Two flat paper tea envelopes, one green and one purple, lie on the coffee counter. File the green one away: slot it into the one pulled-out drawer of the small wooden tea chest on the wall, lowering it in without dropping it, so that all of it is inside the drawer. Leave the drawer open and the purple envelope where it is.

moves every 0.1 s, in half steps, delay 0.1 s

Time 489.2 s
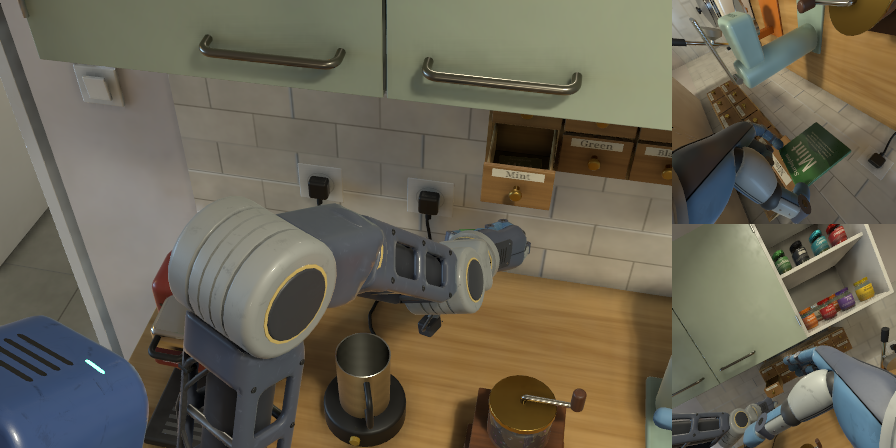C544 R559642351432514572571488570081t513490603i518589604m503590605r489590602e495621287 L533701451484539591402484490035t513493595i513429596m505462553r491464548e472624363

L526416495527520481500
L522418499525520482500
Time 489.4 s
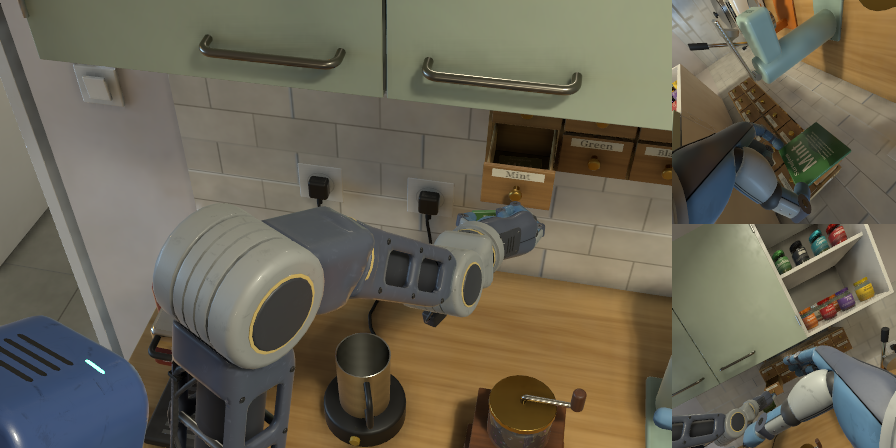C544 R559642351432514572571488570081t513490603i518589604m503590605r489590602e495621287 L537692450493530595400492496035t513493596i513429596m505462553r491464547e470623360

L518424501521518484500
L512438501517514488500
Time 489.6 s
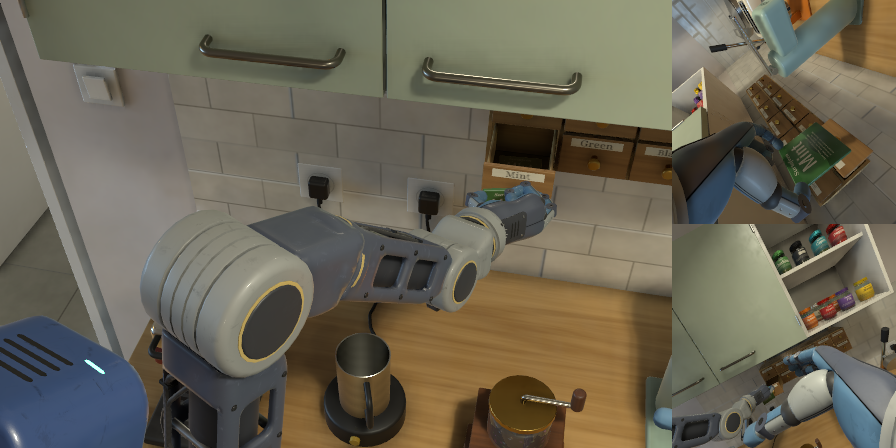C544 R559642351432514572571488570081t513490603i518589604m503590605r489590602e495621287 L539683451502522598400498503035t513493596i513429596m505462552r491464547e468622358

L504456505512510492500
L501476502506506495500
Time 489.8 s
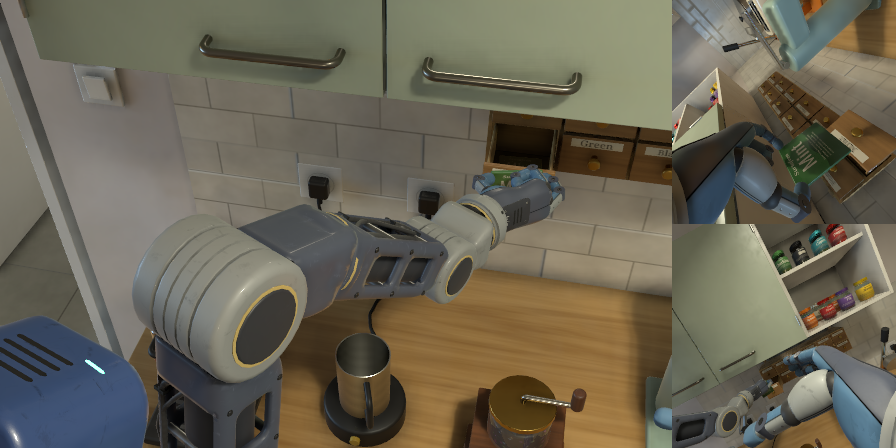C544 R559642351432514572571488570081t513490603i518589604m503590605r489590602e495621287 L541677451507516598400502507035t513493596i513429596m505462552r491464547e467622356

hold
hold
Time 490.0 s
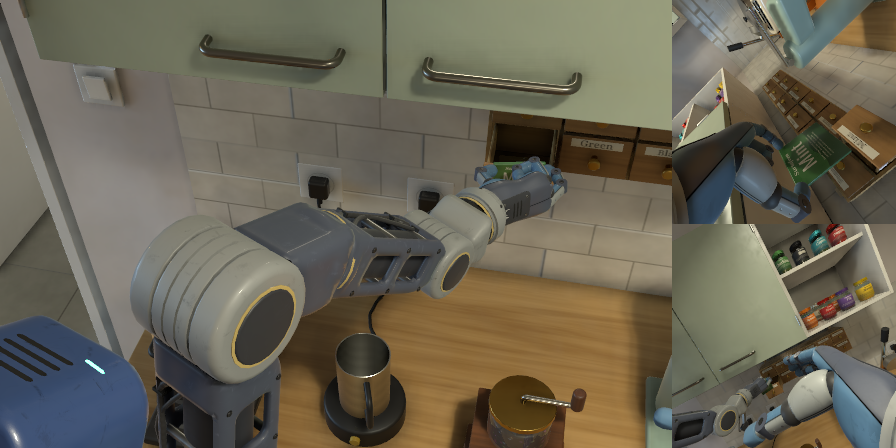C544 R559642351432514572571488570081t513490603i518589604m503590605r489590602e495621287 L541675451510515598400503509035t513493596i513429596m505462552r491464547e467622356

hold
hold
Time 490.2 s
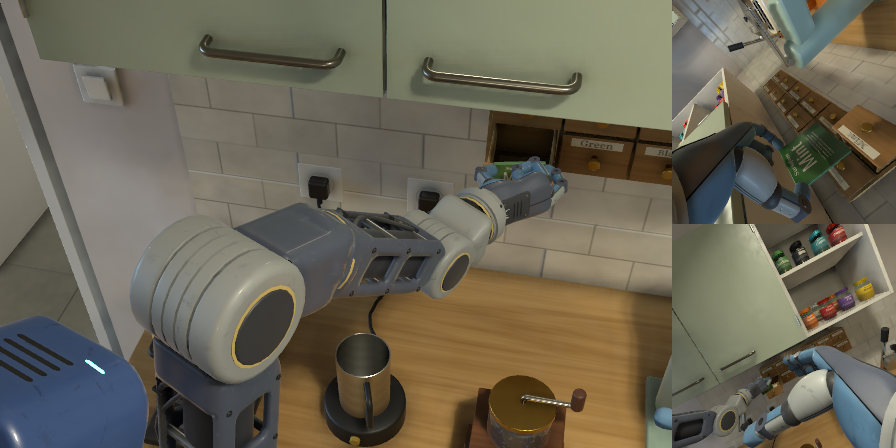C544 R559642351432514572571488570081t513490603i518589604m503590605r489590602e495621287 L541675451509514598400503509035t513493596i513429596m505462552r491464547e467622356

hold
L496500500
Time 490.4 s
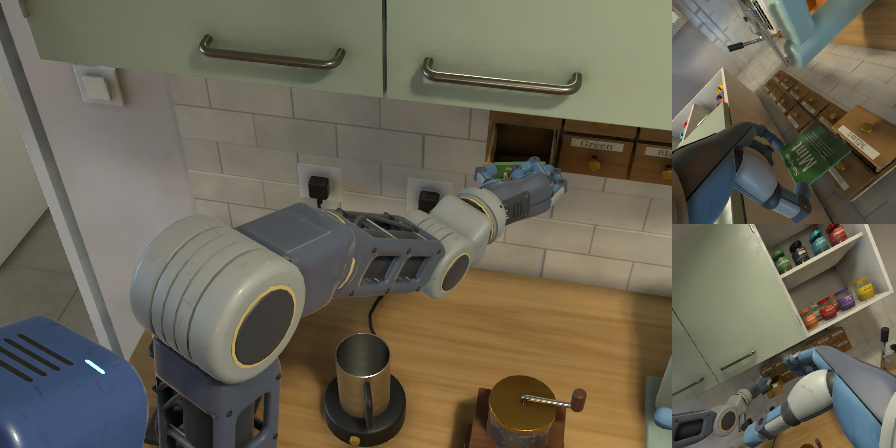C544 R559642351432514572571488570081t513490603i518589604m503590605r489590602e495621287 L541675451509515598400503509035t513493596i513429596m505462552r491464547e467622356

hold
hold
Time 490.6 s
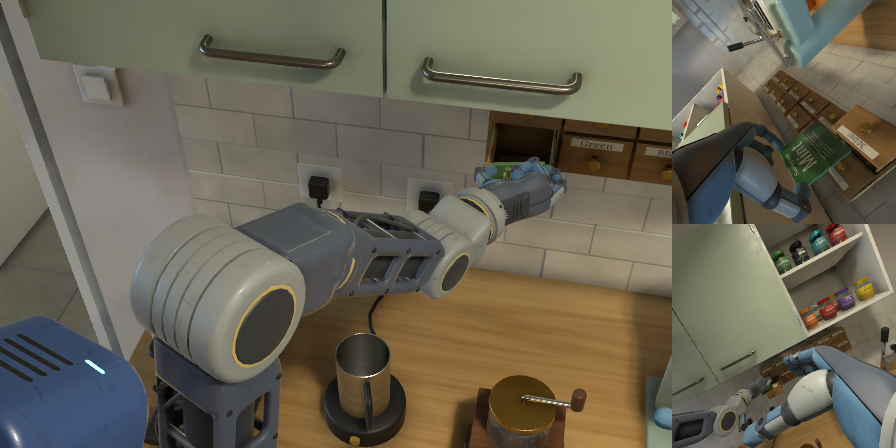C544 R559642351432514572571488570081t513490603i518589604m503590605r489590602e495621287 L541675452509515598400503509035t513493596i513429596m505462552r491464547e467622356

L504494523499498498500
L510490550499496498500
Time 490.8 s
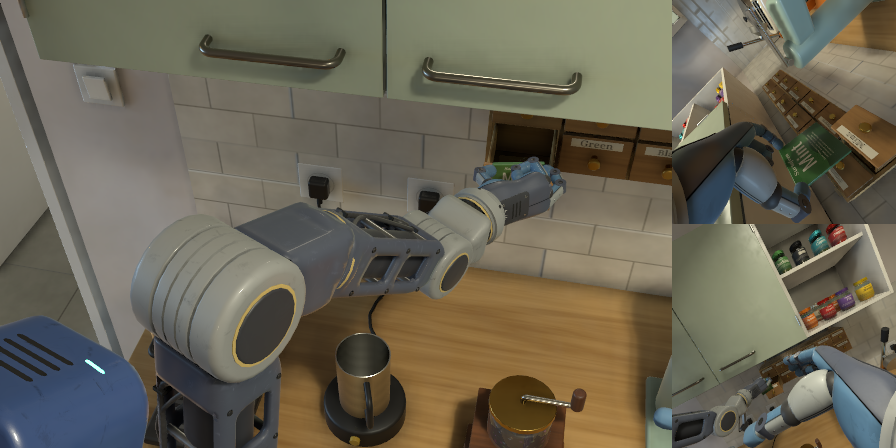C544 R559642351432514572571488570081t513490603i518589604m503590605r489590602e495621287 L541675452509515598400503509035t513493596i513429596m505462552r491464547e467622356

L512492565498496496500
L513494567498496496500
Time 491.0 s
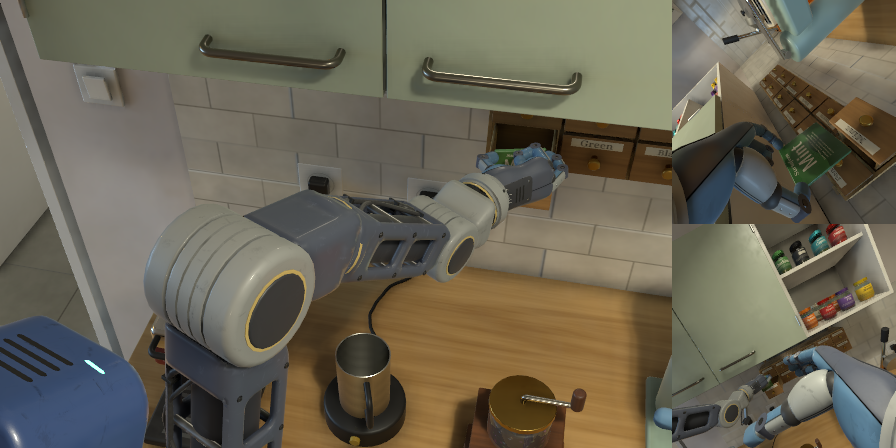C544 R559642351432514572571488569081t513490603i518589604m503590605r489590602e495621287 L543675459508515599400504507035t513493596i513429596m505462552r491464547e469623360

L512498565497494497500
L512502560495494498500
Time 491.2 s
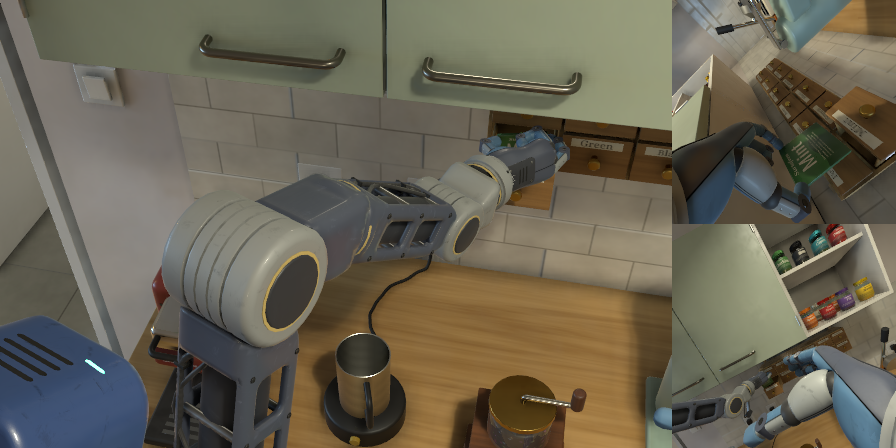C544 R559642351432514572571488569081t513490603i518589604m503590605r489590602e495621287 L544674466506516598400506505035t513493596i513429596m505462552r491464547e471624366

L510508550495494498500
L506512543493494499500
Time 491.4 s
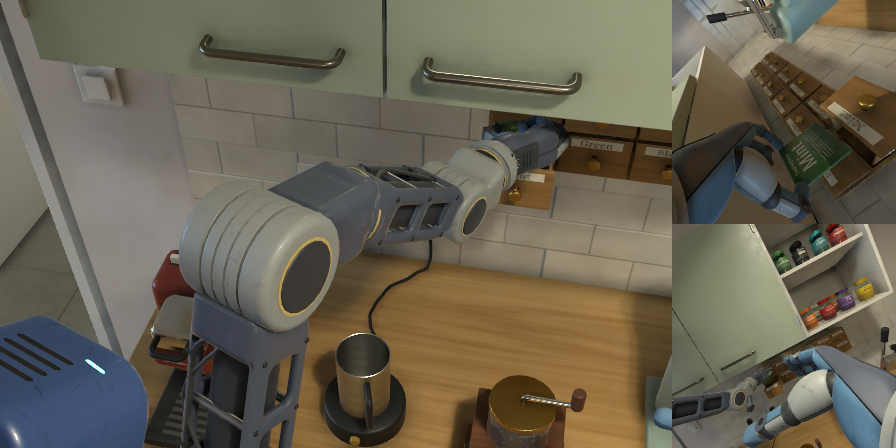C544 R559642351432514572571488569081t513490603i518589604m503590605r489590602e495621287 L546675473504518598400506503035t513493596i513429596m505462552r491464547e473626371

L505516535491496500500
L502518528488496499500
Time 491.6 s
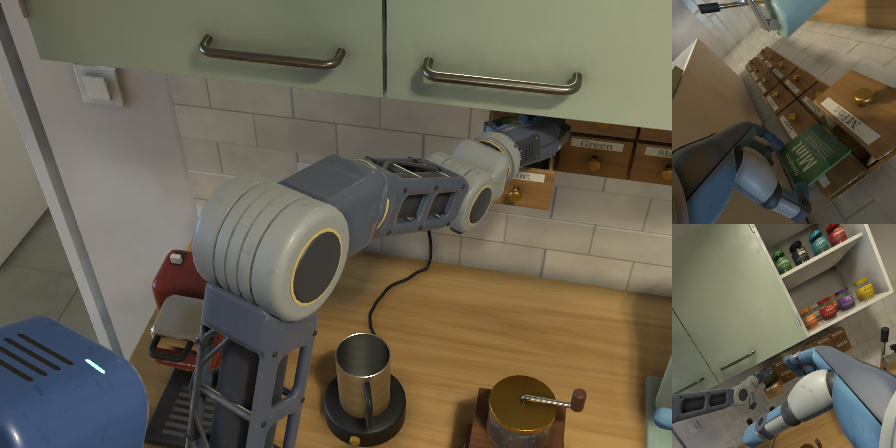C544 R559642351432514572571488569081t513490603i518589604m503590605r489590602e495621287 L547677477502521598400507501035t513493596i513429596m505462552r491464547e475628375

L500522520487496500500
L499524516487498500500
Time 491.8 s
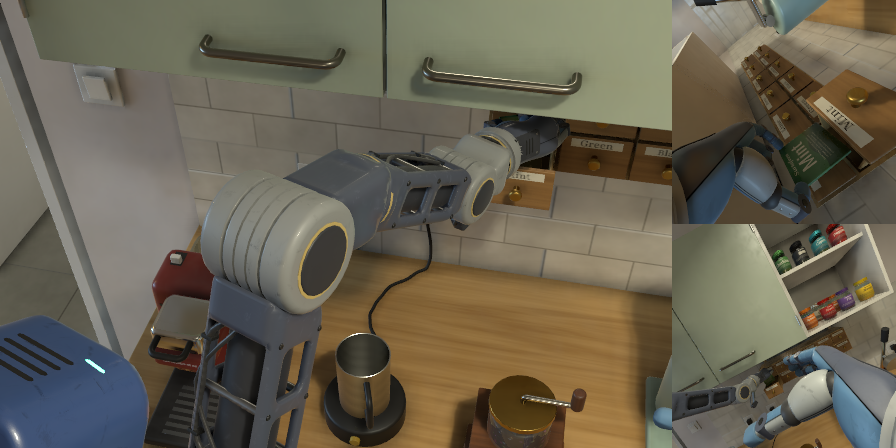C544 R559642351432514572571488569081t513490603i518589604m503590605r489590602e495621287 L547679480501526597400507499035t513493596i513429596m505462552r491464547e476629377

L499524512485500500500
L499522507482500499500
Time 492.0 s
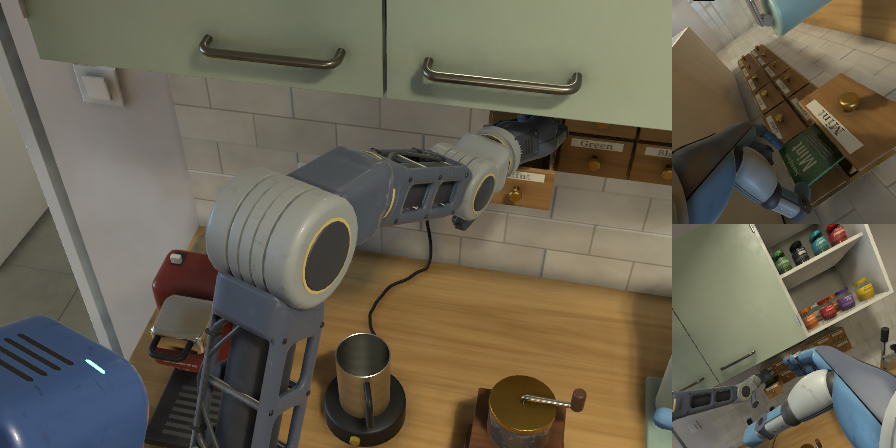C544 R559642351432514572571488569081t513490603i518589604m503590605r489590602e495621287 L547683482500531595400507498035t513493596i513429596m505462552r491464547e477630380

L497522503482500499500
L496522502482502499500
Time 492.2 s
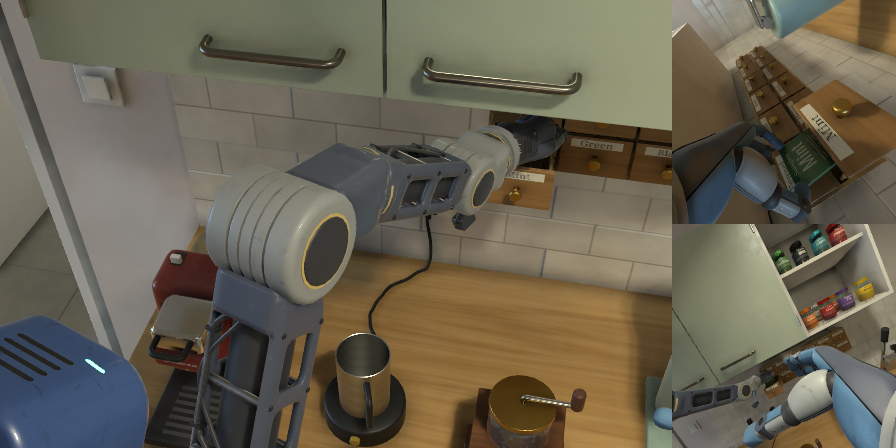C544 R559642351432514572571488570081t513490603i518589604m503590605r489590602e495621287 L547686483500537593400507497035t513493596i513429596m505462552r491464547e476631381

L496522502481502498500
L498522501481502498500
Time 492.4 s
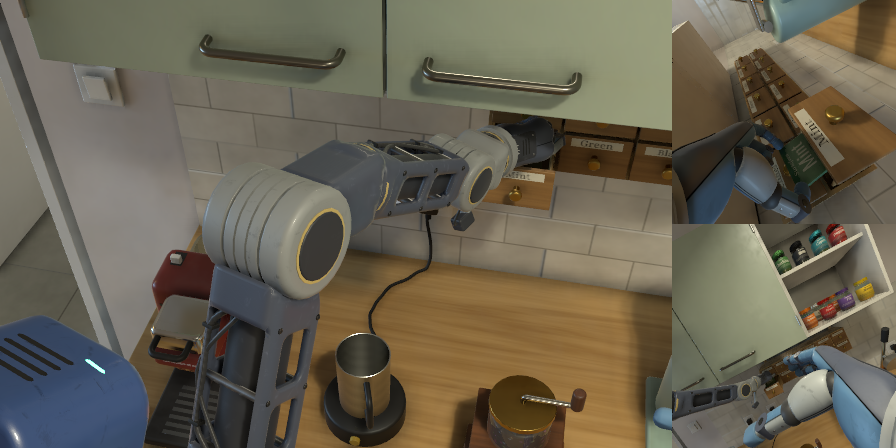C544 R559642351432514572571488570081t513490603i518589604m503590605r489590602e495621287 L547688483501544590400507498035t513493596i513429596m505462552r491464547e475632383

L497518499482502499500
L497514499485502500500
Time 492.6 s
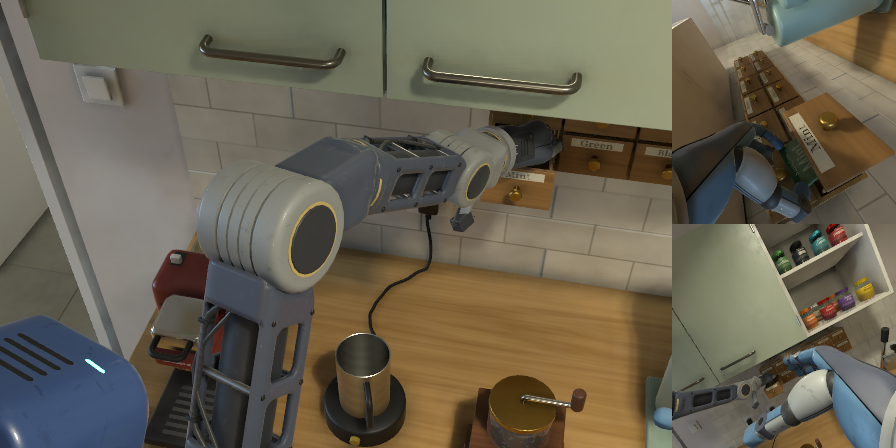C544 R559642351432514572571488570081t513490603i518589604m503590605r489590602e495621287 L547691483502550587400507498035t513493596i513429596m505462552r491464547e474633386

L497508499491502500500
hold
